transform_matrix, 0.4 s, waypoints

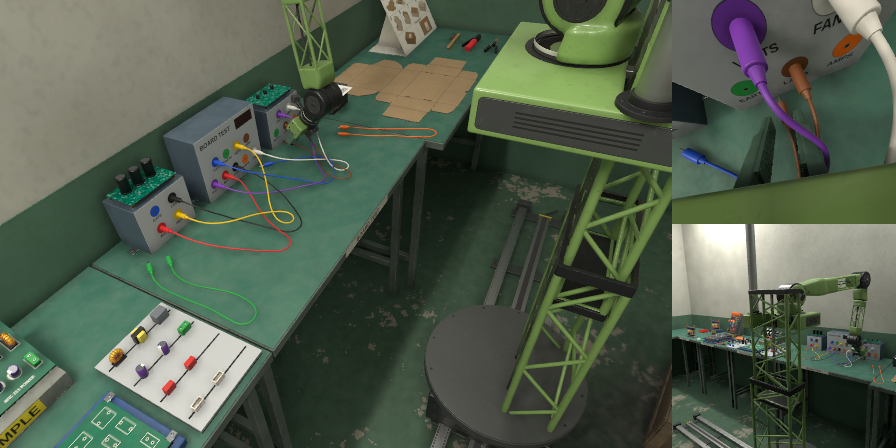R 835 -156 19, 63 -10 -77, -16 -99 0, 24. Base. Camera 35 919 790, 39 -65 -65, -88 -48 -5
matrix: 0.761 -0.156 0.630 0.835 -0.118 -0.988 -0.102 -0.156 0.638 0.003 -0.770 0.019; gripper: 0.024
base: 0.000 0.000 0.000

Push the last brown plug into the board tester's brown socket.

matrix: 0.760 -0.156 0.631 0.836 -0.119 -0.988 -0.102 -0.157 0.639 0.003 -0.769 0.019; gripper: 0.025
